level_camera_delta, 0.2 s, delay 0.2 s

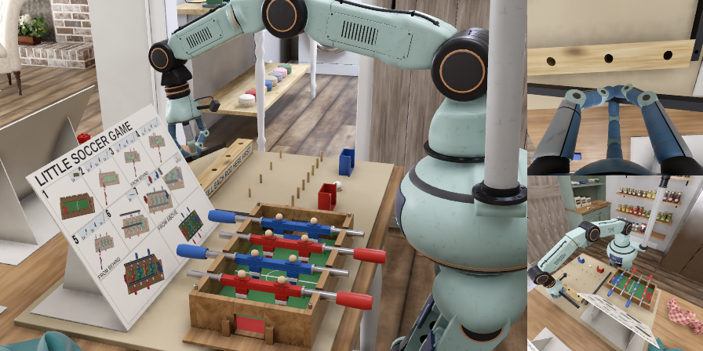R -185 567 1498, 19 98 -7, -76 10 -64, 7, tips 0 -8 143, 5 1 145, -20 9 146. Base. Camera 661, -1 39 92, 100 2 0

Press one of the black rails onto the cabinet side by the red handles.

R564432490509526497510t500518488i472486475m532485479
